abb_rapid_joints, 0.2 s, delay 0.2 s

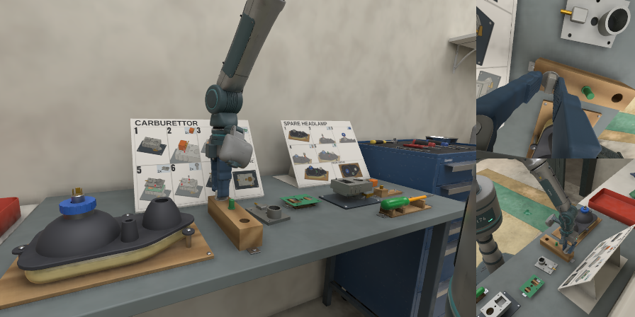R joints -23 63 82 1 36 -75, 609 235 73, -2 1 -100, -99 -12 2, 25. Torso joints 351. Base. Camera -5 393 285, 93 -31 -18, -31 -95 2
MoveAbsJ [-22.6,63.2,81.8,0.8,35.8,-75.0], vmax, fine, tool0;
g_MoveTo 24.8;
Set_torso [351.1];
Set_base [0.0,0.0,0.0];

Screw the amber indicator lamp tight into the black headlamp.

MoveAbsJ [-22.5,64.0,80.7,0.7,35.9,-75.0], vmax, fine, tool0;
Set_base [0.0,0.2,0.0];
